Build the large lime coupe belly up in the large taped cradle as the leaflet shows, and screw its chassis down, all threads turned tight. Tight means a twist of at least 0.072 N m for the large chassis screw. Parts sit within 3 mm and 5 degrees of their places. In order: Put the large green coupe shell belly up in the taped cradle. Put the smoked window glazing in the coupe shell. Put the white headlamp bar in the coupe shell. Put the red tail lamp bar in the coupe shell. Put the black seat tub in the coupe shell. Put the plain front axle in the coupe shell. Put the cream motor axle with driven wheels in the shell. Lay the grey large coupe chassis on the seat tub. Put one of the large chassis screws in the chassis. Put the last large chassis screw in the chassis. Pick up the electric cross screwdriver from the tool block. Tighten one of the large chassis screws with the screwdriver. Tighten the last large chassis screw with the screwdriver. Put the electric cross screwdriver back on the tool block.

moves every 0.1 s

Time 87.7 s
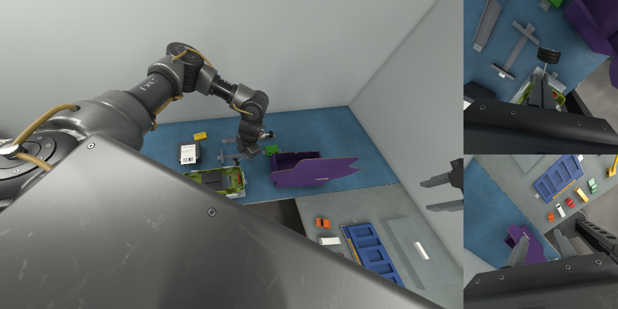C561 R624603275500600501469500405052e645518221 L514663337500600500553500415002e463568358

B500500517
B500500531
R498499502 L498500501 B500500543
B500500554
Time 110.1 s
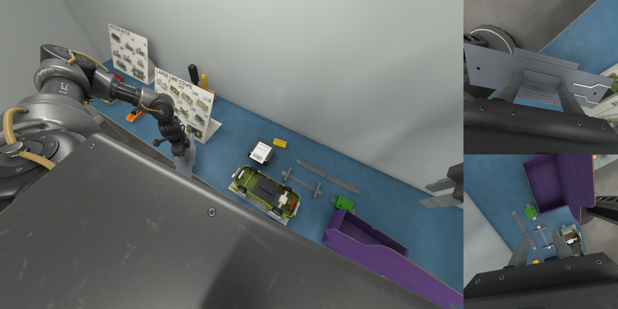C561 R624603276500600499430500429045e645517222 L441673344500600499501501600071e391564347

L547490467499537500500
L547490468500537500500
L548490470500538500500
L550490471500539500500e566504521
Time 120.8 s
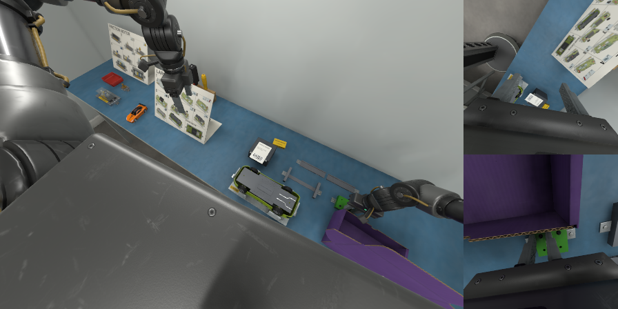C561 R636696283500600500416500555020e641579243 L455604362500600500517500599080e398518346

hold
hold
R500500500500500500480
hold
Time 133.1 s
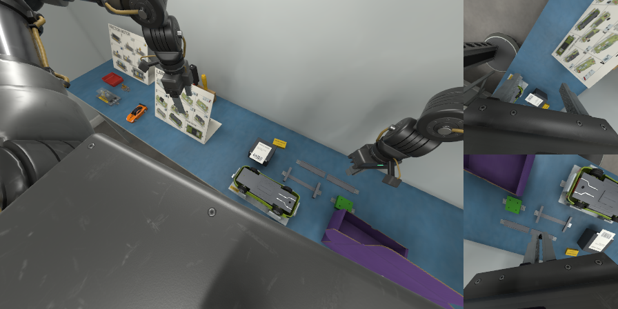C561 R602629304500600500400500498008e635535260 L455604362500600500517500599080e399518346

R483466510499492500500
R487474508499495501500
R493486505500497501500
R498495502
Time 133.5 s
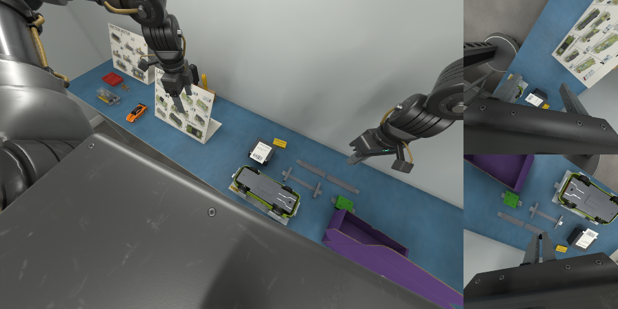C561 R597618308500600500401500490008e632527263 L455603362500600500517500599080e399517346

hold
hold
hold
B500500502
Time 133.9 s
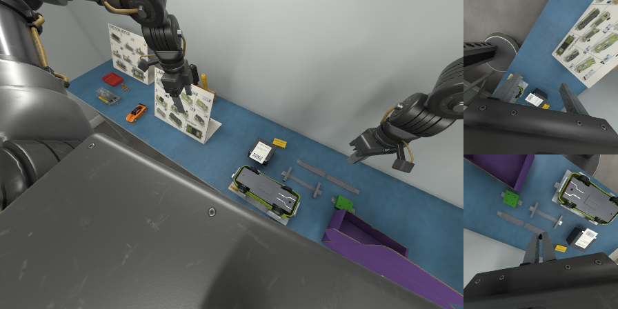C561 R597618308500600500401500489008e631527263 L455603362500600500517500599080e398518346

B500500507
B500500514
B500500523
B500500530
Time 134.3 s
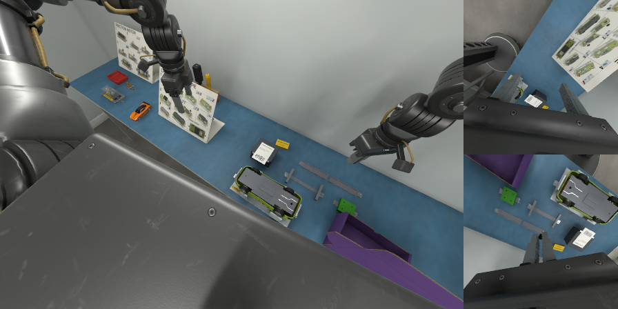C561 R597618308500600500401500489008e631527263 L455603362500600500517500599080e398518346

L498500500 B500500537
B500500544
R499500500 L498500499 B500500551
L499500499500499500500 B500500557
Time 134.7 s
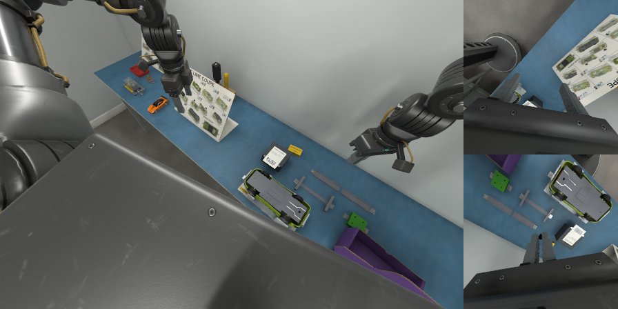C561 R597618308500600500401500489008e631527263 L454603362500600500517500599080e398518346

R499500501 B500500563
L499500500 B500500569
B500500573
B500500576
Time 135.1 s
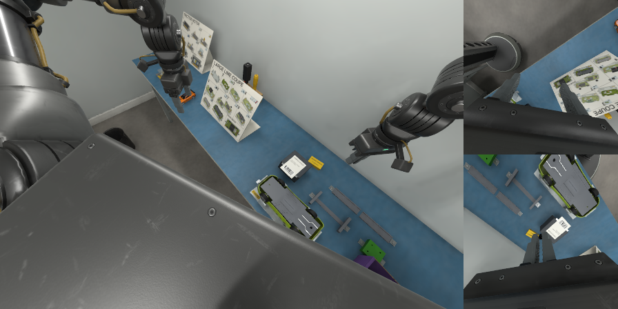C561 R597618308500600500401500489008e631527263 L454603362500600500516500599080e398518346

R499499499 B500500581
R499499499 L499499499 B500500584
B500500587
B500500588
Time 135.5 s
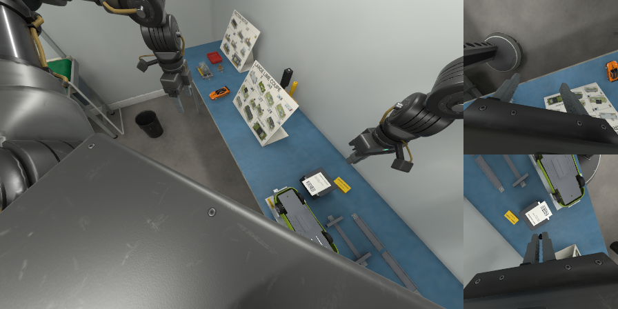C561 R596618308500600500401500489008e631527263 L454603361500600500516500599080e398518346

B500500588
B500500588
B500500588
B500500587
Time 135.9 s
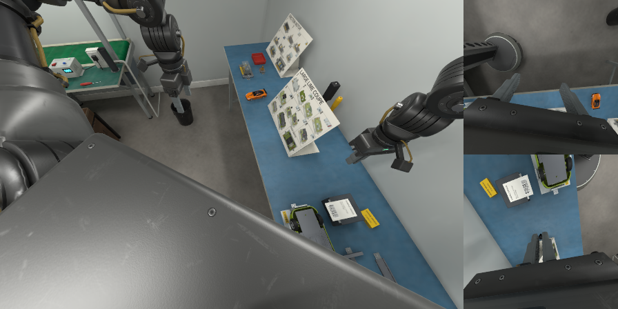C561 R596618308500600500401500489008e631527263 L454603361500600500516500599080e398518346

B500500586
B500500584
B500500579
B500500576
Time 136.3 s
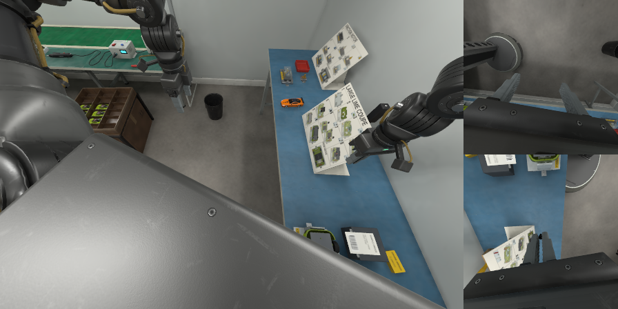C561 R596618308500600500401500489008e631527263 L454603361500600500516500599080e398518346

B500500571
B500500566
L501500499 B500500560
B500500554
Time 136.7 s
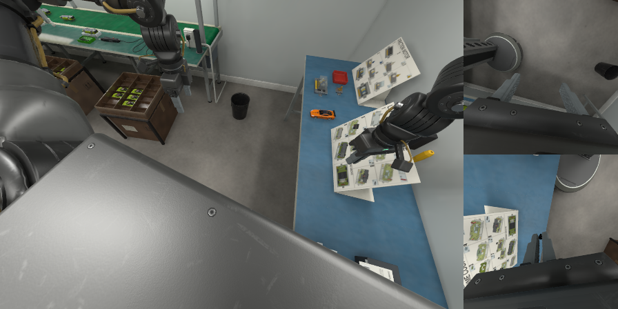C561 R597618308500600500401500489008e631527263 L454603361500600500516500599080e398518346

R501500499 B500500549
L501499500 B500500542
B500500534
R501500499 B500500527
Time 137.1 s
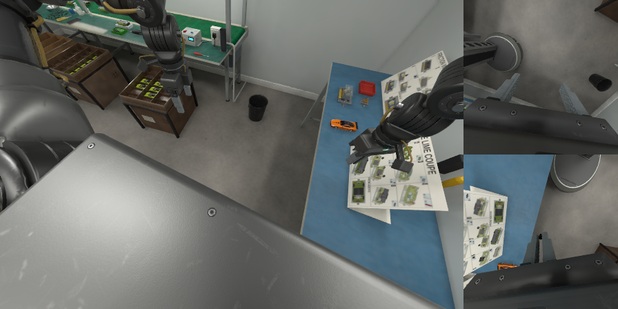C561 R597618308500600500401500489008e632527263 L454603362500600500516500599080e398518346

L502500499 B500500519
B500500511
R501500499 L502500500500501500500 B501500504
B505500501
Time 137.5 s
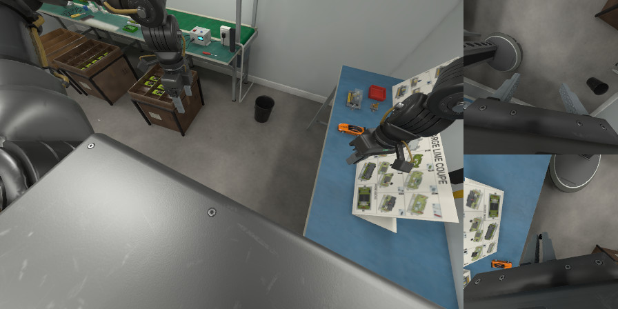C561 R597618308500600500401500489008e632527263 L455603362500600500516500599080e399518346

B512500500
B521500500
B529500499
R502502504 B537500499
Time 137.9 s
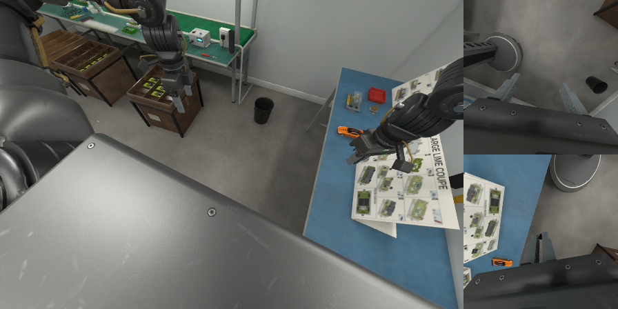C561 R597618308500600500401500489008e632527264 L455603362500600500517500599080e399518347

B544500499
B550500500
B555500500
B561500500
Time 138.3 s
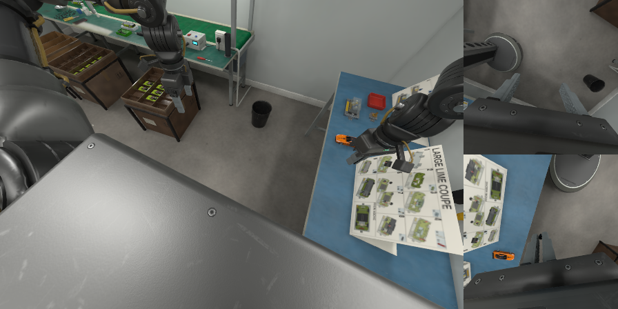C561 R597618308500600500401500489008e632527263 L455603362500600500517500599080e399518347

B566500500
B570500500
B571500500
B573500500
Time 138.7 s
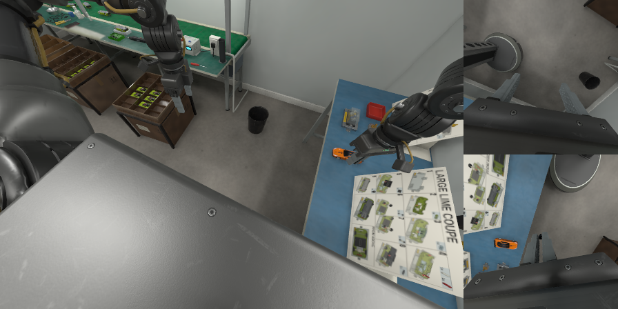C561 R597618308500600500401500489008e632527263 L455603362500600500517500599080e398518346

B574500500
B573500500
B572500500
B570500500
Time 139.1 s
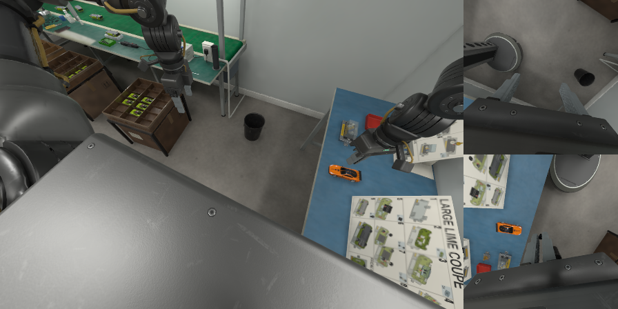C561 R597618308500600500401500489008e632527263 L455603362500600500517500599080e398518346

B567500500
B563500499
B559500499
B553500500
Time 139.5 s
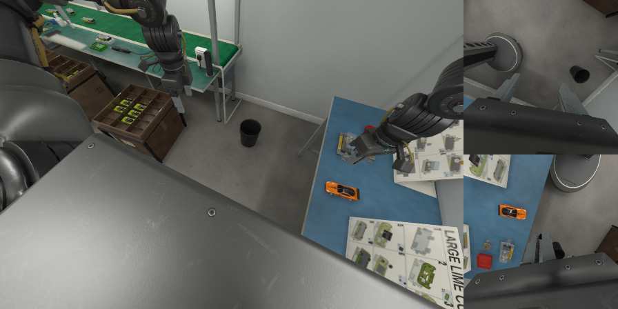C561 R597618308500600500401500489008e631527262 L455604361500600500517500599080e398518345

B547500500
B539500500
B532500500
B524500500
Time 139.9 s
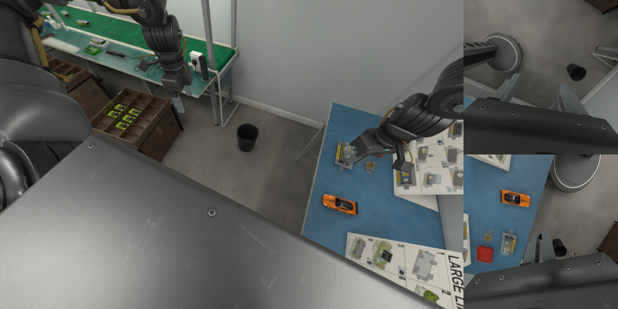C561 R597618308500600500401499489008e631527262 L455604361500600500517500599080e398518345

B516500500
B508500500
B503500498
B500500494
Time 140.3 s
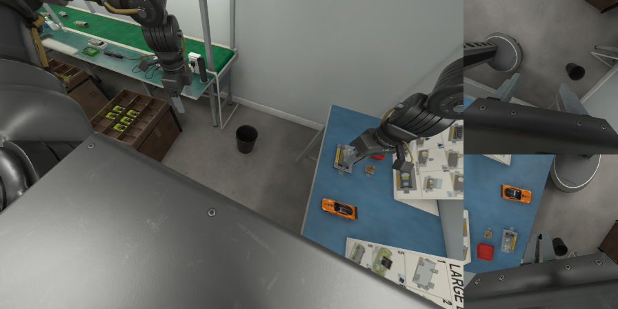C561 R597618308500600500401500489008e631527262 L455603362500600500517500599080e398518346

B500500489
B500500483
B500500476
R502501500 L502500501 B500500470
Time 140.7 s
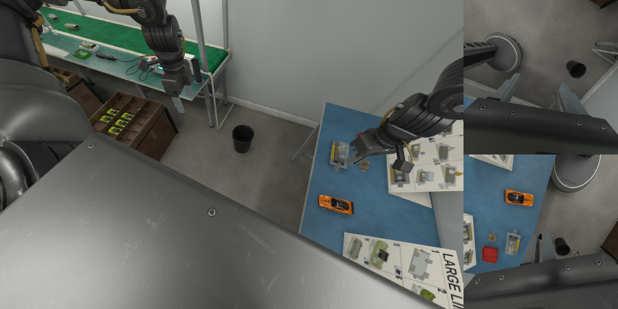C561 R597618308500600500401500489008e632527263 L455603362500600500517500599080e399518346

B500500465
B500500461
L501499499 B499500456
B499500451
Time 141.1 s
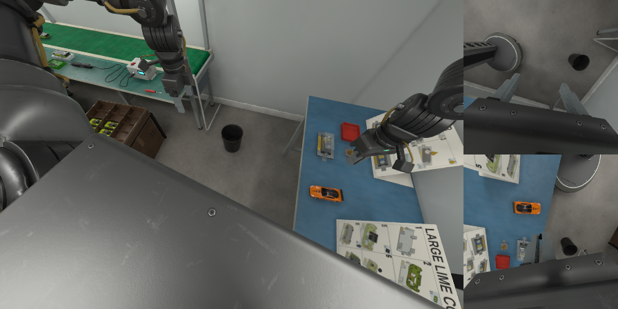C561 R597618308500600500401500489008e632527263 L455603362500600500517500599080e399518346

B500500446
R501500499 B501500441
R501500499500501500500 L501500500 B500500436
B500500432
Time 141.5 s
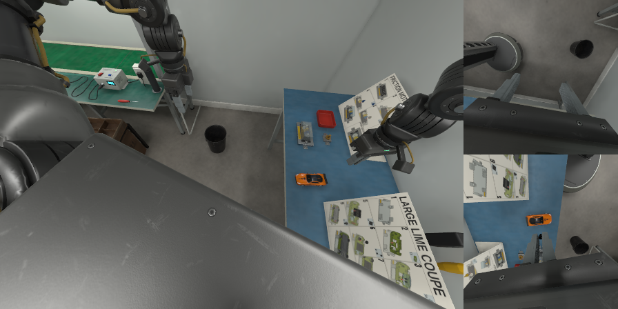C561 R597618307500600500401500490008e632527262 L455603362500600500517500599080e399518346

B500500428
B500500425
B500500423
B500500419
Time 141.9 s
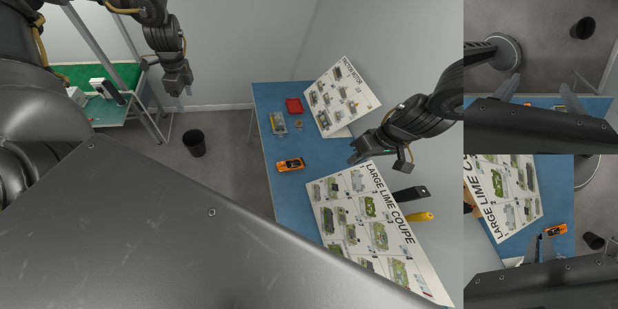C561 R597618307500600500400500490008e632527263 L455603362500600500517500599080e399518346

L501500500 B500500418
B500500414
R501500499 B500500413
B500500410
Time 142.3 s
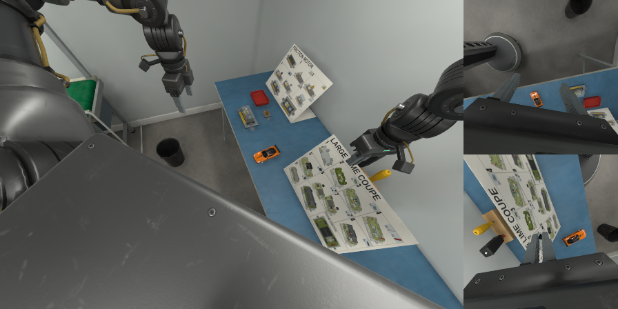C561 R597618307500600500400500490008e632527262 L455603362500600500517500599080e399518346

B500500410
B500500409
B500500409
B500500409
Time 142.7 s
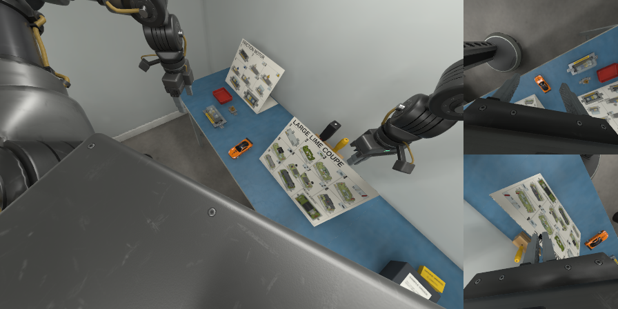C561 R597618307500600500400500490008e632527262 L455603362500600500517500599080e399518346

B500500409
B500500409
B500500411
B500500412
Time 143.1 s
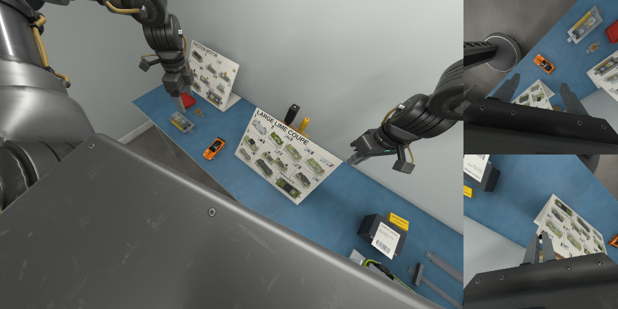C561 R597618307500600500400500490008e632527262 L455603362500600500517500599080e399518346

B500500413
B500500416
B500500419
B500500421
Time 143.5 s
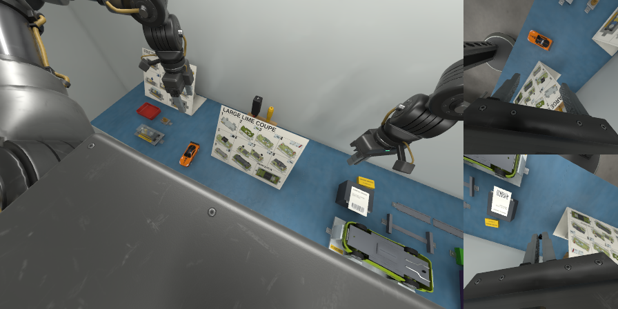C561 R597618307500600500400500490008e632527262 L455603362500600500517500599080e399518346

B500500424
B500500428
B500500431
B500500435
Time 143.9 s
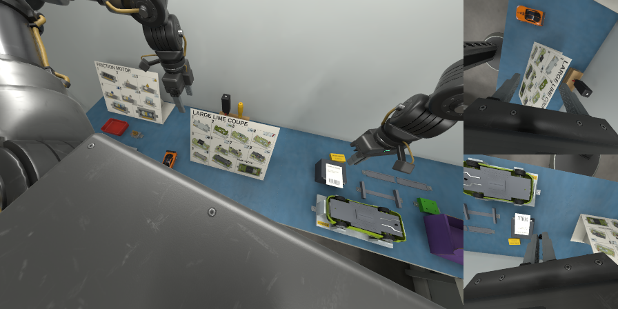C561 R597618307500600500400500490008e632527262 L455603362500600500517500599080e399518346

L499500499 B500500441
R499499500 B500500445
B500500449
B500500454
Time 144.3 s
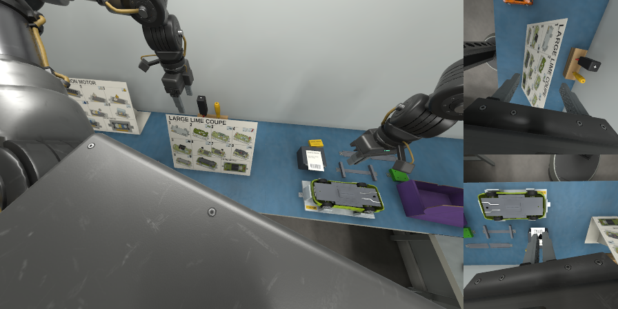C561 R597618308500600500400500490008e632527262 L455603362500600500517500599080e399518346

R499500500 B500500460
B500500465
L499499500 B500500470
B500500475
